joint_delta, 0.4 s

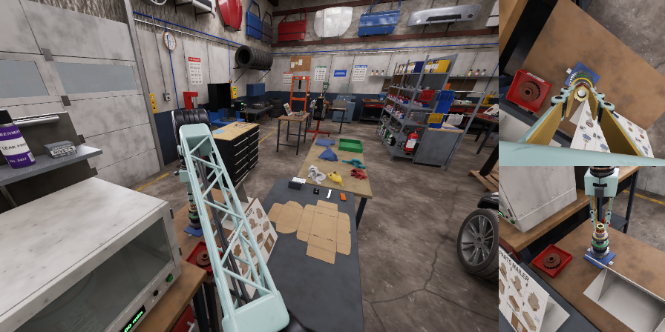R joints 43 61 64 0 54 111, 767 -676 251, 0 0 -100, 44 -90 0, 35. Torso joints 287. Camera 16 126 989, 36 -83 -43, -92 -40 0

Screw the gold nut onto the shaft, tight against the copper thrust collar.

R501501499500499887487
